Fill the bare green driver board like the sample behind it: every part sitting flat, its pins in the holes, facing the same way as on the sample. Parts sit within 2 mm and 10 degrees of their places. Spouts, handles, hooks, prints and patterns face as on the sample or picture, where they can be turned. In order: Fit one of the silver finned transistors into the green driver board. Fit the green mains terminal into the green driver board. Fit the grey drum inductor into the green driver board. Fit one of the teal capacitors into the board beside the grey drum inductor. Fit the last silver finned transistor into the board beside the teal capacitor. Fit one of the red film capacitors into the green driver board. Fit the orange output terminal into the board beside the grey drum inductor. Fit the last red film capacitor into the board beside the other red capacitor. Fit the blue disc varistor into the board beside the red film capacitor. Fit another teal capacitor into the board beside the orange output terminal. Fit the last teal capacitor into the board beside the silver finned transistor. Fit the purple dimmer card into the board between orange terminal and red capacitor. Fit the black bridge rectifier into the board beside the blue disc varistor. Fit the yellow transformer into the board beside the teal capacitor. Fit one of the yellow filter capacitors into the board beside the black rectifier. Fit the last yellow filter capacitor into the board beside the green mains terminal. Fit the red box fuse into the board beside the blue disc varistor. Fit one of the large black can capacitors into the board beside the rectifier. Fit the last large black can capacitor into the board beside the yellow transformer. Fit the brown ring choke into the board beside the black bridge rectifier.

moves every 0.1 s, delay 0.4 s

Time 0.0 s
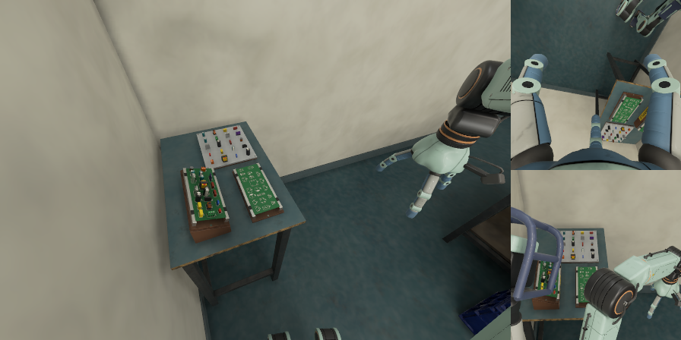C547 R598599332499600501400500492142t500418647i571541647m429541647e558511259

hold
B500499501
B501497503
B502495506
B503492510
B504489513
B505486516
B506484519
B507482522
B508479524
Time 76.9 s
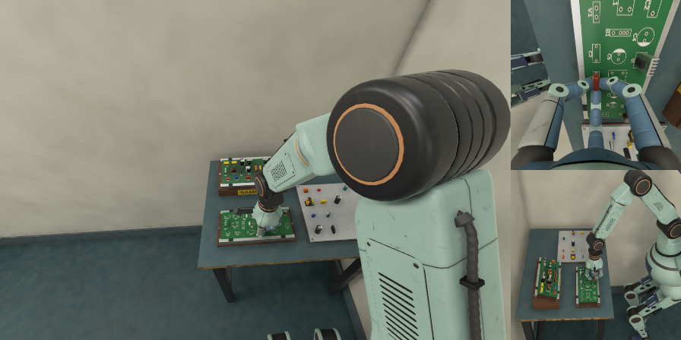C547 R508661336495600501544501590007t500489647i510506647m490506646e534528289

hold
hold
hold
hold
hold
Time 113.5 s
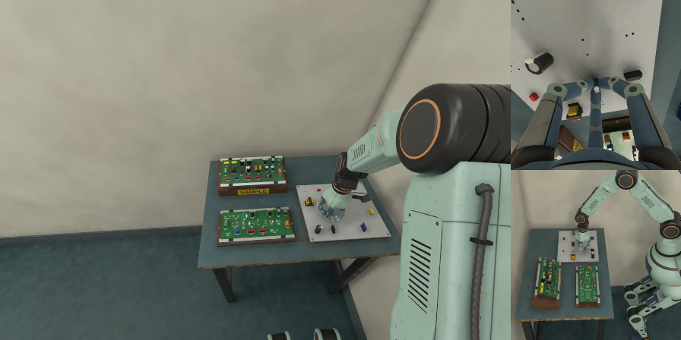C547 R569665353499600500434500425010t500488646i512507647m489506647e560535300

R499490500
R496481499
R489476498
R478476496
R464481495
R453489493
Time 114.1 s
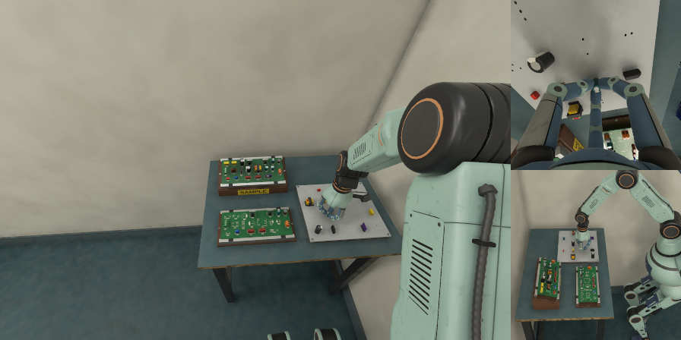C547 R569663353499600500434500425009t500488646i511507646m490506646e560534298

R446495491
R442498490
R445502491
R450506492
R460510494
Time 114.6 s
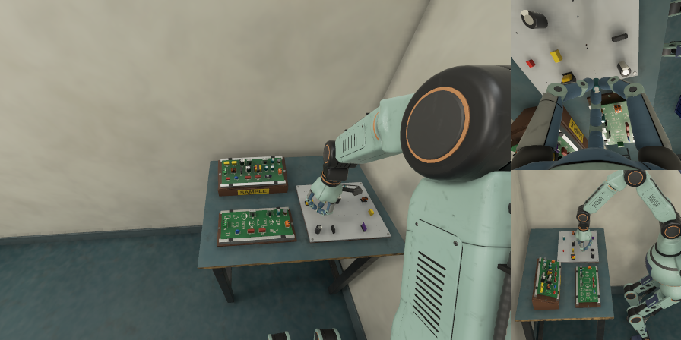C547 R554653351500600500434500425009t500488646i511507646m490506646e553527291

R472513496
R484513497
R494509499
R499505499
hold
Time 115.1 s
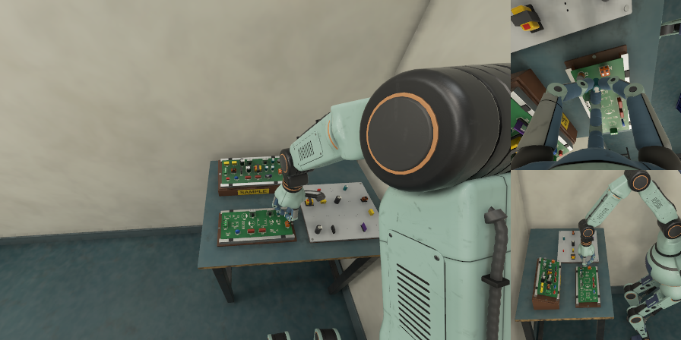C547 R526654346500600500434500425009t500488646i511507646m490506646e542527290

hold
hold
hold
hold
hold
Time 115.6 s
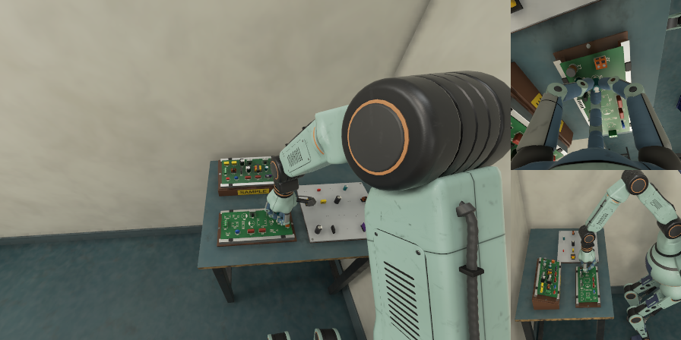C547 R522659345500600500434499425009t500488646i511507646m490506646e539529292

hold
R500501501500499500500
R500502501500498500500
R500503501500498500500
R500503500501499501500
R499503500
R499503500i491493494m510495494
R500504500
R500503500
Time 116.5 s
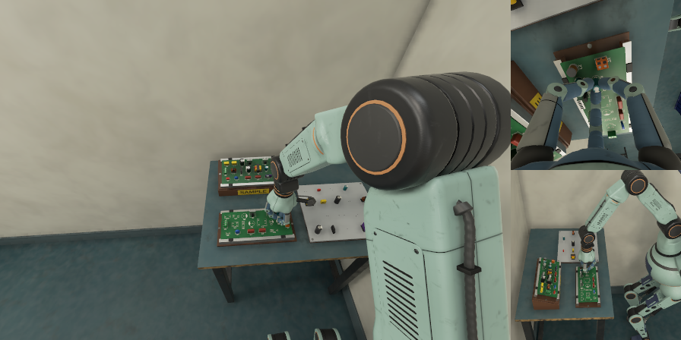C547 R522659346499600500436499423009t500488646i511507646m490506646e539530293

R500502500
R500502500
hold
hold
Rt500506497i493495496m507496496
